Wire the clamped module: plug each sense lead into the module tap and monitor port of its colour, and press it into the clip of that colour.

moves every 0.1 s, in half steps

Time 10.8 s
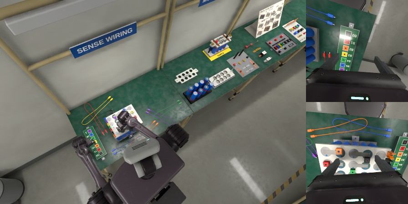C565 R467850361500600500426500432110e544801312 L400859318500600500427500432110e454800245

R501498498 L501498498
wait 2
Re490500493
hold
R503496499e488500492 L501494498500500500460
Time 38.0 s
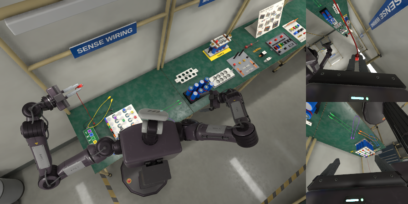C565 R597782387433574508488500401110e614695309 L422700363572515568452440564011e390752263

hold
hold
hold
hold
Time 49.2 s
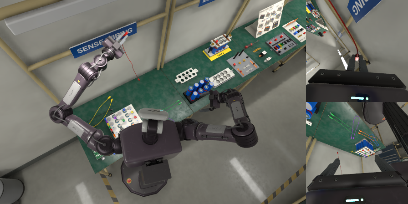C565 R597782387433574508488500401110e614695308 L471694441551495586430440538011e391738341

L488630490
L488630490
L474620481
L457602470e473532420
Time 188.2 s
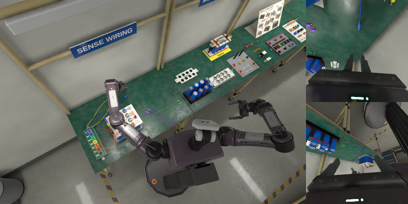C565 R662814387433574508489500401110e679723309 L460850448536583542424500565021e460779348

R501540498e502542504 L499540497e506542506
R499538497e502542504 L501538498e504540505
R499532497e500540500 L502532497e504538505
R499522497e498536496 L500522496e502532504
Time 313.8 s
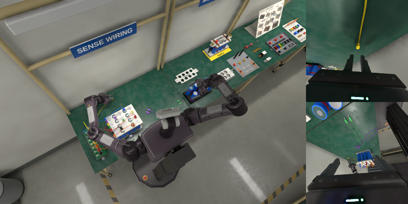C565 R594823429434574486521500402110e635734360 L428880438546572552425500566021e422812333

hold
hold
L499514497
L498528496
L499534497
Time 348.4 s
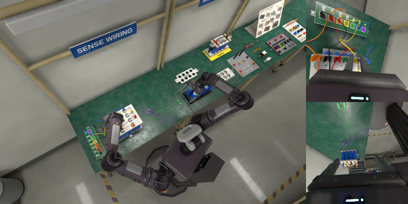C565 R584823420444574463555500416110e647735370 L429848362462592513440465572020e462758284

L504476498
L505454496
L507442493503496499500
L509446494502490497500
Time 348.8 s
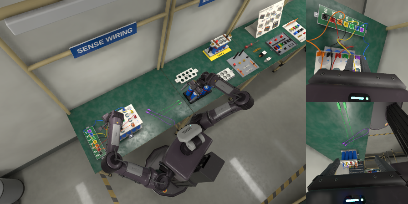C565 R584823420444574463555500416110e647735370 L431838362463592514438464570019e463755282

L505466496505474489500
L503488499509456482500
L502500501511444479500e502512523
L504500500512436477500e508502524
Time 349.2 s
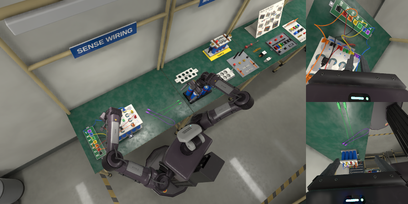C565 R583823420444574463555500416110e647735370 L431835362472596509414471542019e463755284

L506496499512434477500e510498525
L506494502512434477500e511496526
L504496500507432478500
L504496500504432479500e516502539
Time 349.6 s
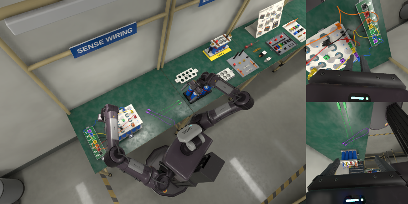C565 R584823420444574463555500416110e647735370 L432835363483598505401483498019e465755289

L506498502503436481500e518496538
L504496500501444484500
L504498498500452486500e512506529
L504502498500462488500
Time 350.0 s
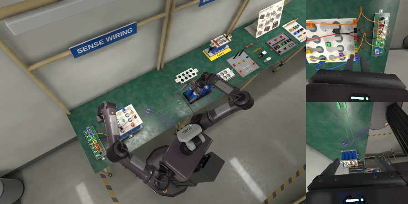C565 R584823420444574463555500416110e647735370 L433835364495600501410496456019e468755295

L504508498500476493500e506506516
L502516497500486496500
hold
hold
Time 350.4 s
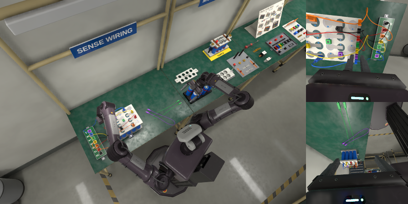C565 R583823420444574463555500416110e647735370 L433837364499600501417500445019e468756297

hold
L502498497500500500500
hold
L499508497
L499520497
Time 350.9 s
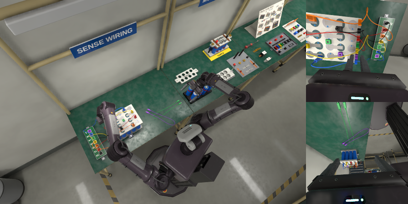C565 R584823420444574463555500416110e647735370 L433838364499600501417500445019e468756297

L499528497
L499534497
L502536497
L502534497
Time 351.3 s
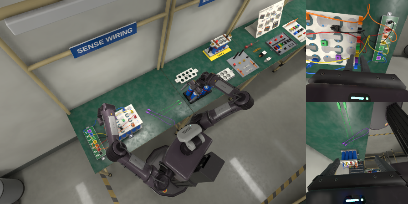C565 R583823420444574463555500416110e647735370 L433845364499600500417500445019e467760297

L500530496498500499500
L500528496
L503528495
L502524494
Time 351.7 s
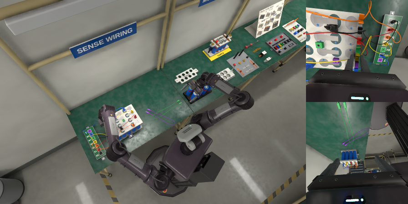C565 R584823420444574463555500416110e647734370 L433851364500600500417500445019e466763298

L502522494500500500497
hold
hold
L503512492498500499508
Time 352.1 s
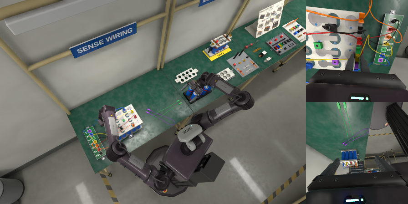C565 R584823420444574463555500416110e647735370 L433852364499600500417499445017e465764298

L503512492
hold
hold
L503520492
L503528492
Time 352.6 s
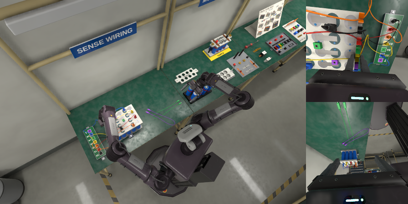C565 R584823420444574463555500416110e647735370 L433852364499600500417499445018e465764298

hold
hold
L501504498
L501496498
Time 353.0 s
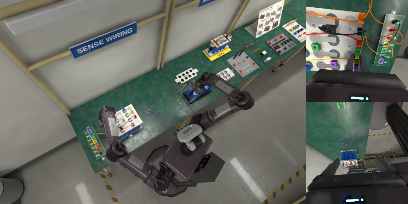C565 R583823420444574463555500416110e647735371 L434854364500600500417500445018e465765298

hold
L502496497
hold
hold
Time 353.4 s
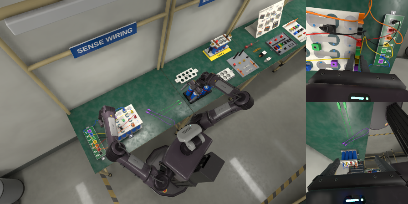C565 R583823420444574463555500416110e647735370 L434854364500600499417499445018e465765298

hold
hold
L499494502
L496490507
L497484505
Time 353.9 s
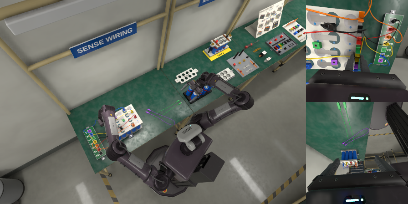C565 R583823420444574463555500416110e647735370 L433852365500600499417499445018e466765299

L500478500
L503468495e507480497
L504462491e508476495
L504460491e508480495
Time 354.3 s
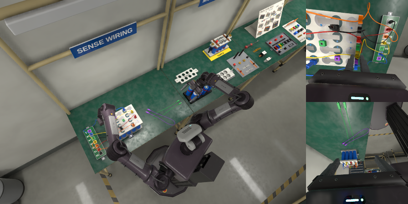C565 R584823420444574463555500416110e647734370 L433846364499600500417499445018e467761298

L504464491e507484497
L503478495
L502494497
hold
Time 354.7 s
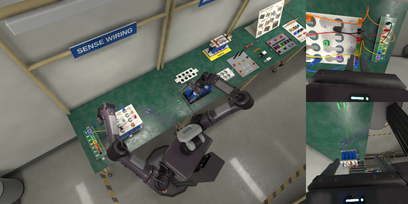C565 R583823420444574463555500416110e647735370 L434842364500600500417499445018e468758298

hold
hold
hold
hold
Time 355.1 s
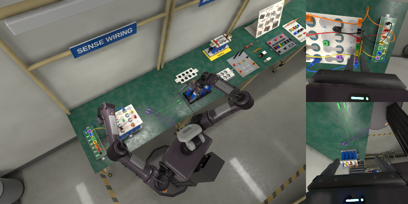C565 R583823420444574463555500416110e647735370 L434842364500600500417499445018e468758297

hold
hold
hold
hold
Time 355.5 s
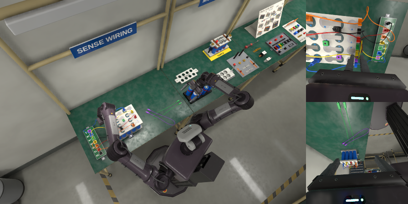C565 R583823420444574463555500416110e647735370 L434842364500600500417499445018e468758297

hold
hold
hold
L496474488504504498500
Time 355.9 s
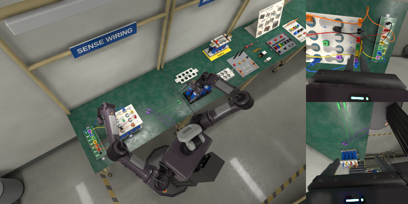C565 R583823420444574463555500416110e647735370 L434842364500600500417499445018e468758298

L489452476507508493500
L475466450514520483500
L462496423520534473500
L446514399527542465500
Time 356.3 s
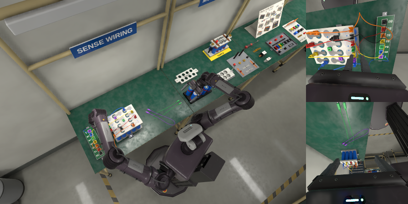C565 R584823420443574463554500416110e647735370 L429836354517598511409520464018e463757287

L435518387532544466500
L465508422546540477500
L500496467554528494500
L532482513553508513500
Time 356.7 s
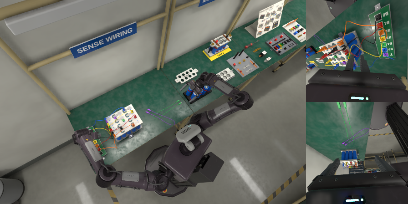C565 R583823420444574463555500416110e647735370 L422838339534587536407537497017e457762266

L548474548550492523500
L546474558542486523500
L538486555535486520500
L525510542523490512500
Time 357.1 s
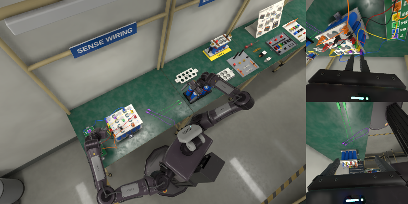C565 R584823420444574463555500416110e647735370 L432834352516576563402522498017e457773241

L514530526
L506526513
L502510504502500501500
hold
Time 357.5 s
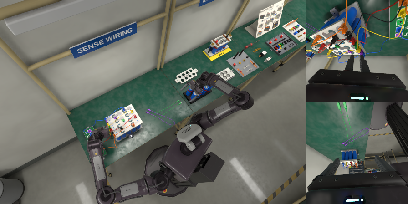C565 R583823420444574463555500416110e647735371 L433838354514575565402521498017e457776241

hold
hold
L500508493500508496496
L500520486500516493500
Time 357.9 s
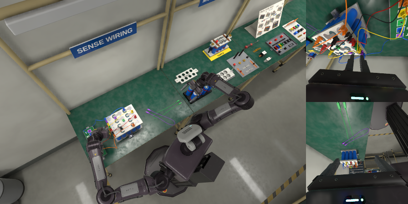C565 R584823420444574463555500416110e647735371 L433840353519574564403523502017e457776241

L497534479500526493500
L496542473501532491500
L501546472503536488500e488502540
L508546477505536489500
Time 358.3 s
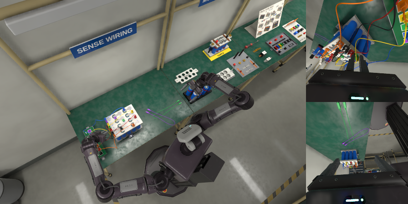C565 R583823420444574463555500416110e647735371 L432848349537572559407529522013e455777247

L514542483507532490500
L516538486507526490500
L512528489505520492500
L508518491503514495500
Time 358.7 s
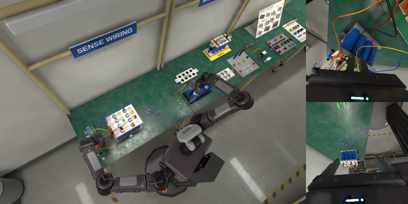C565 R583823420444574463555500416110e647735370 L435856346553566553416534542013e453780256

L505508496
L504502498500502500500
L502500497
hold
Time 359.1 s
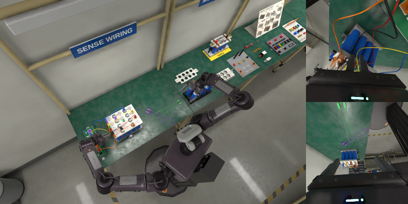C565 R583823420444574463555500416110e647735370 L435857345556565552418535545013e453780258

L503500499
L510508507
L516516513
L519520515
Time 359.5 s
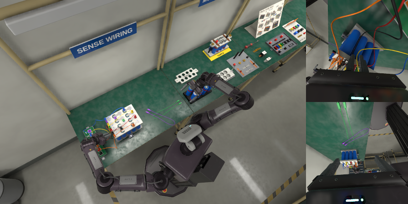C565 R583823420444574463555500416110e647735370 L437860348556565551418535545013e453781258

L517518514
L511510505
L508506503500498500497
L508506503500500500496
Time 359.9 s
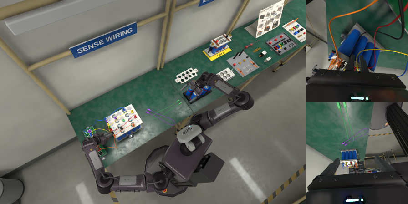C565 R583823419444574463555500416110e647735370 L438861348555565552417535544013e453783258

hold
L508504503497500501500
hold
L506502502499500502497
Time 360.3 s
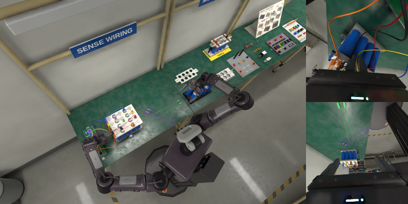C565 R583823419444574463555500416110e647735370 L439862349556565552418535544003e453783259

hold
hold
hold
hold
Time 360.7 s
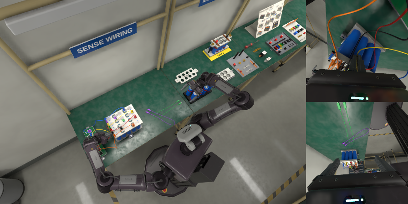C565 R584823420444574463554500416110e647735370 L439862349556565551418535545003e453783259

L499498497500500500496
hold
L494490494
L482476488500500504509
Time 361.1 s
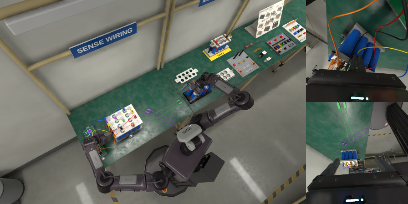C565 R583823420444574463555500416110e647735370 L438861348555566551417535544002e453783259

L475470486497504512500
L478474490492508523500
L479474496485510533500
L474470495482514543500
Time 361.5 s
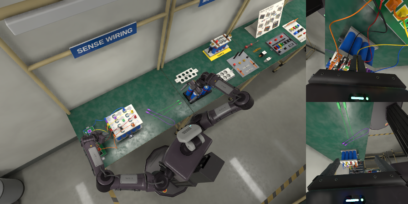C565 R583823420444574463555500416110e647735370 L433855347544579543415521547003e454774260

L471466498476518551509e513442539
L467464503474520555500e515450550
L465464506470522554500e518456564
L466466509466522552500e522464573
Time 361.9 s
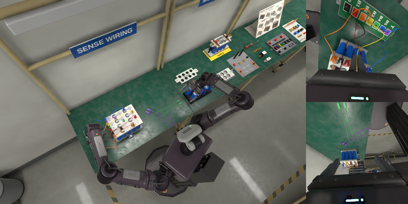C565 R583823420444574463555500416110e647735370 L425847348513597520419498559003e457763270

L467470510467522548500e524472580
L469474511470522543500
L474482511473518535500
L477490509477514528500
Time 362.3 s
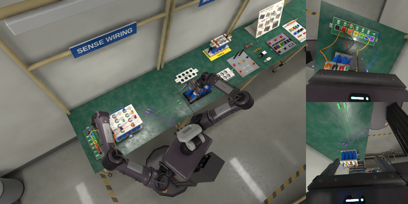C565 R584823420444574463555500416110e647735370 L419842351485599498431491571003e463757286

L481494507483510522500
L485496505487506516500
L492498502492504509500
hold
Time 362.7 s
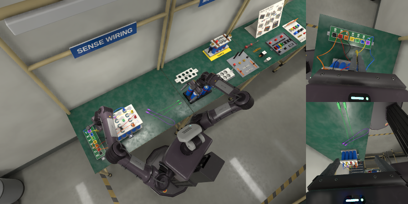C565 R583823420444574463555500416110e647734370 L416842352474596491435490576003e467756294

L500498496
L500498496
hold
hold
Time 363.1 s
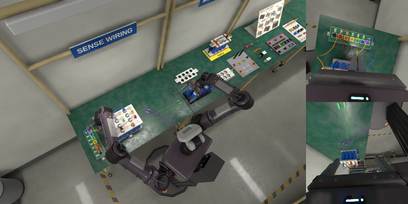C565 R583823420444574463555500416110e647734370 L416842352474596491435490575003e467756294

L504512491503500495500
L506524487505500492500
L504530486509500489500
L505532489509500489500
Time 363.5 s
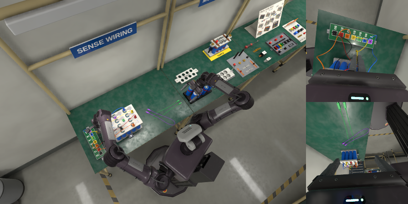C565 R583823420444574463555500416110e647735370 L417847350481598495435491575003e464758290

L506534494508500488500
L506534499508500488500
L503532502508500488500e485534493
L502532501508500488500
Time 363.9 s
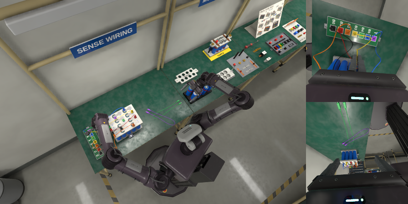C565 R584823420444574463555500416110e647734370 L417855351489599500434493575003e461763288

L502534504508500488500
L503532507509500489500
L503530509509500489500
L504528512508500488500
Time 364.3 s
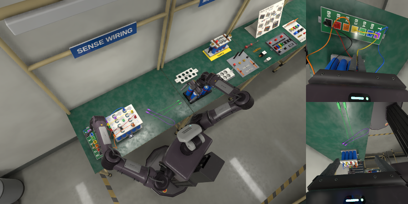C565 R583823420444574463555500416110e647734370 L418862353498600506433494574003e459769287

L507526512507500490500
L508522510507500493500
L504514505
L501504498501500498500
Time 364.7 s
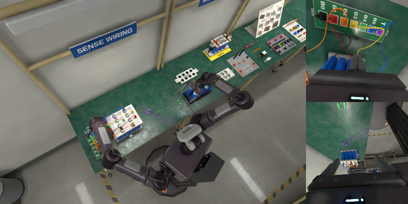C565 R583823420444574463555500416110e647734370 L419866355503599510433494574003e459774289

hold
hold
L504504498503500495500
L508510498508500488500
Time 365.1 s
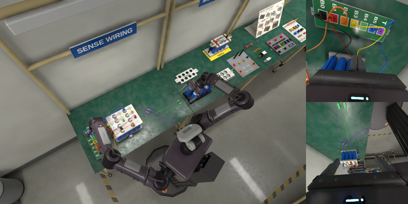C565 R584823420444574463555500416110e647734370 L420867356506599511433496574003e459774289

L511514498511500486500
L513514499511500486500
L512512500509500487500
L509508501507500490500
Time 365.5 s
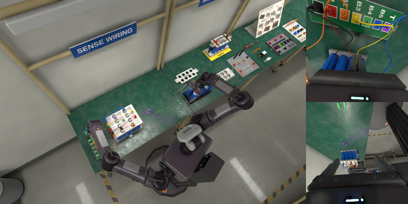C565 R583823420444574463555500416110e647734370 L421869356515597518432497574003e457778286

hold
hold
hold
L496502502
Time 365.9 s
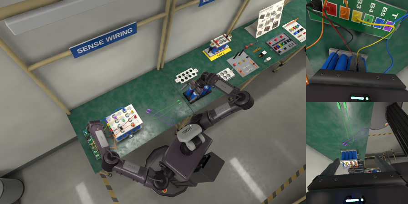C565 R584823420444574463555500416110e647734370 L422870356517597519432497574003e457778286

L492504509500500500513
L496502507
hold
hold
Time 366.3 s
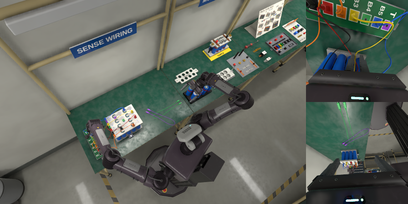C565 R583823420444574463555500416110e647734370 L421871358517597519433498574015e458780289

hold
hold
L501494498
L499468497
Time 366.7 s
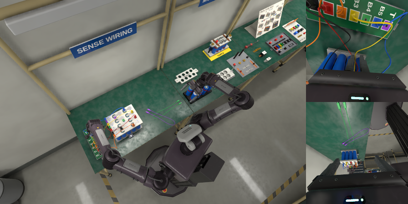C565 R583823420444574463555500416110e647734370 L421870358517597519433498574016e458779289

L498436496501498498503
L500400496504494498500
L504386498508488498500
L509408504517470496500
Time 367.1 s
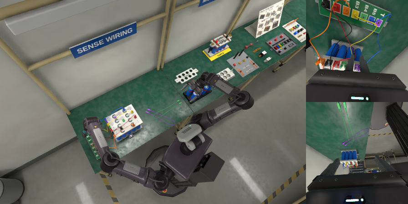C565 R584823420444574463555500416110e647734370 L421848358516595525427495568016e458770284

L515444510526454493503e480498402
L517470514530442491503
L521482516528436490503
L521488516519432486503
